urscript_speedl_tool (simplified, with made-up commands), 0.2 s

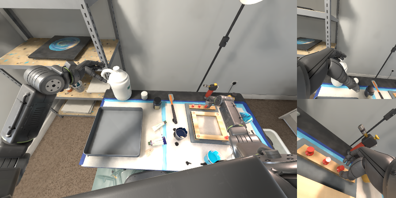R 448 691 474, 0 100 0, 21 0 98, 25, tips 13 21 105, 20 58 105, 6 58 105, -8 34 55, -18 33 50. L -196 315 387, 72 63 30, 29 11 -95, 81, tips 13 10 103, 18 -89 104, 3 -89 105, -11 -90 102, -24 -88 86. Base. Head -10 53. Camera 753, 0 79 61, 100 0 0

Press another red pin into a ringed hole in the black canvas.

right: speedl(in_tool([0.003, 0.003, 0.028, 0.00, 0.00, 0.00]), a=5)
right: rq_move(204)
right: set_thumb([0.000, 0.012, 0.000])
right: set_index([0.000, -0.009, 0.000])
right: set_middle([-0.001, -0.018, 0.000])
right: set_ring([0.000, 0.000, 0.000])
right: set_little([0.000, 0.000, 0.000])
left: speedl(in_tool([0.000, 0.000, 0.000, 0.00, 0.00, 0.00]), a=5)
left: rq_move(0)
left: set_thumb([0.000, 0.000, 0.000])
left: set_index([0.000, 0.000, 0.000])
left: set_middle([0.000, 0.000, 0.000])
left: set_ring([0.000, 0.000, 0.000])
left: set_little([0.000, 0.000, 0.000])
set_base([0.000, 0.000, 0.00])
set_head([0.00, 0.00])
